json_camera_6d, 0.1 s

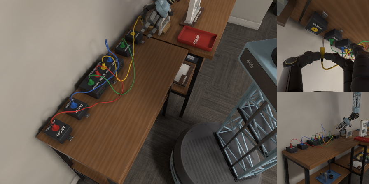R 23 -401 1145, -75 45 49, 20 85 -48, 6, tips 0 -17 159, 30 94 176, 0 12 161, -30 94 176. Base. Camera 856, 0 -59 -81
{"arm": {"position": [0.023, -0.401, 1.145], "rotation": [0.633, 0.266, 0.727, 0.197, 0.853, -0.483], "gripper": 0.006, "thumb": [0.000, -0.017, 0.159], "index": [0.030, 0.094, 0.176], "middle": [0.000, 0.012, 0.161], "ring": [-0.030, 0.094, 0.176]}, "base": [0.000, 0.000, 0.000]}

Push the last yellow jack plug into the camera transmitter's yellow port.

{"arm": {"position": [-0.006, -0.411, 1.167], "rotation": [0.508, 0.454, 0.732, 0.072, 0.824, -0.562], "gripper": 0.000, "thumb": [0.000, 0.007, 0.142], "index": [0.030, 0.094, 0.177], "middle": [0.000, -0.024, 0.131], "ring": [-0.030, 0.094, 0.176]}, "base": [0.000, 0.000, 0.000]}
